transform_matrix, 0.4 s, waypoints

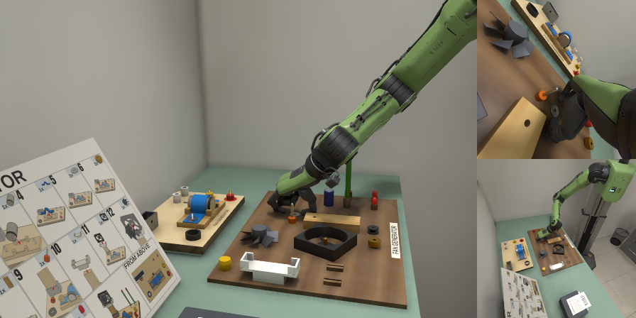R 293 -507 6, -28 -15 -95, 45 -89 1, 22, tips 17 21 106, 17 72 107, 6 44 74, -10 41 66. Base. Camera 1091 114 428, -68 -68 -27, -70 71 -3
matrix: 0.851 0.447 -0.275 0.293 0.423 -0.894 -0.146 -0.507 -0.311 0.008 -0.950 0.006; gripper: 0.022; thumb: 0.017 0.021 0.106; index: 0.017 0.072 0.107; middle: 0.006 0.044 0.074; ring: -0.010 0.041 0.066
base: 0.000 0.000 0.000

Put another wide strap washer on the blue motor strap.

matrix: 0.850 0.447 -0.278 0.292 0.424 -0.894 -0.141 -0.507 -0.311 0.002 -0.950 0.002; gripper: 0.015; thumb: 0.017 0.025 0.106; index: 0.017 0.068 0.108
